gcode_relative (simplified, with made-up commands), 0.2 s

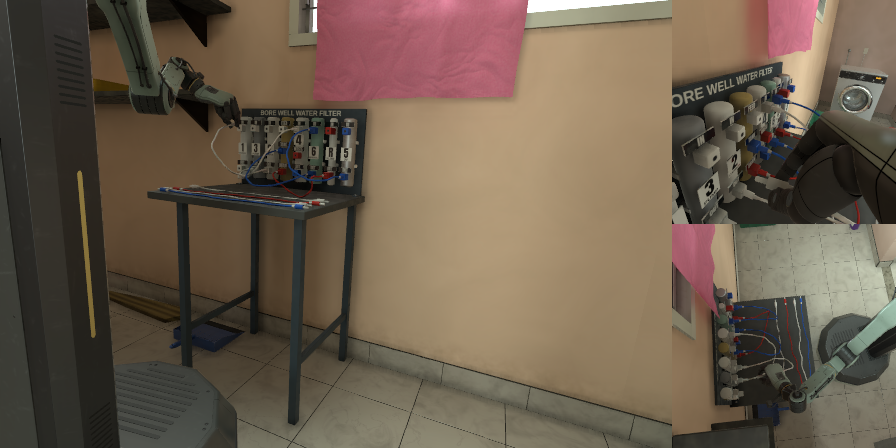R 740 101 974, 50 -16 -85, -10 -99 12, 0, tips 20 43 148, 22 68 150, 8 54 76, -13 52 68. Base. Camera -565 -648 887, 95 23 -20, 24 -97 5

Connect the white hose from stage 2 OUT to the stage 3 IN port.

G91 G1 X33.7 Y-11.4 Z-3.6 A1.0 B-1.3 C-2.6 S0.0
